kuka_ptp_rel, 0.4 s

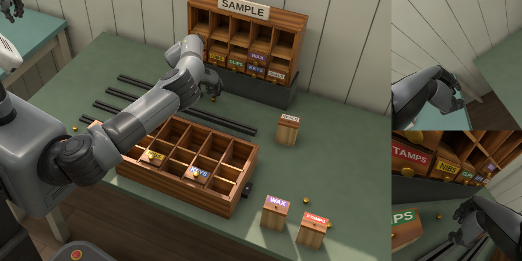R joints 99 41 -108 63 -101 67 -89, 702 -163 83, -1 -1 -100, 73 -68 0, 30, tips 17 23 123, 26 70 124, 6 69 124, -13 40 67. L joints 132 130 -123 116 80 -66 27, 480 537 265, 0 0 -100, -97 -26 0, 20, tips 17 -29 124, 25 -65 125, 6 -65 124, -13 -40 66. Torso joints 612. Base. Camera -298 -806 1164, 56 39 -73, 57 -82 0

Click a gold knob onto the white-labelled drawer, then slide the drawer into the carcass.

R: PTP_REL {A1 -6.63, A2 -9.62, A3 3.13, A4 -20.60, A5 2.23, A6 -6.16, A7 -15.14}
R: GRIP(30.2)
L: PTP_REL {A1 0.00, A2 0.17, A3 0.10, A4 0.14, A5 -0.05, A6 -0.10, A7 -0.01}
L: GRIP(20.3)
